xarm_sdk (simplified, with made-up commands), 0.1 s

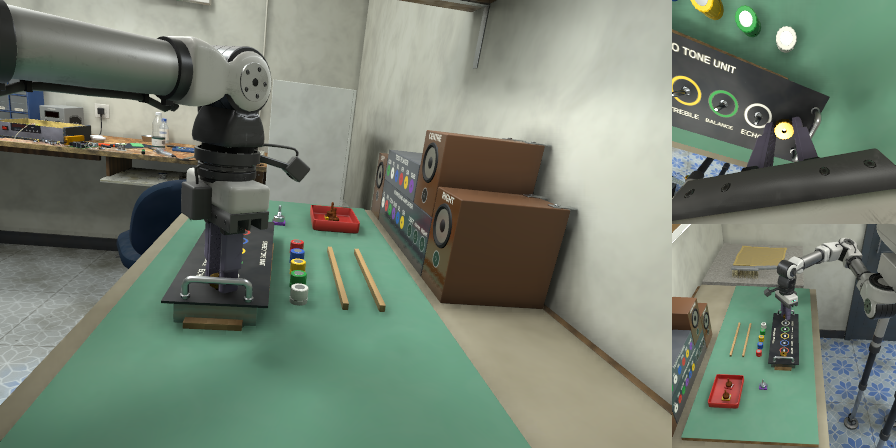R 595 -149 62, -1 0 -100, 43 -90 0, 24. Base. Camera 579 -616 272, 29 92 -27, 95 -27 12
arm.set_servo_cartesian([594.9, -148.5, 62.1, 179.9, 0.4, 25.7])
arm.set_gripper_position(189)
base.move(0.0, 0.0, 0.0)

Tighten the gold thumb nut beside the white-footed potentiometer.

arm.set_servo_cartesian([593.8, -147.8, 62.1, 180.0, 0.6, 25.9])
arm.set_gripper_position(305)
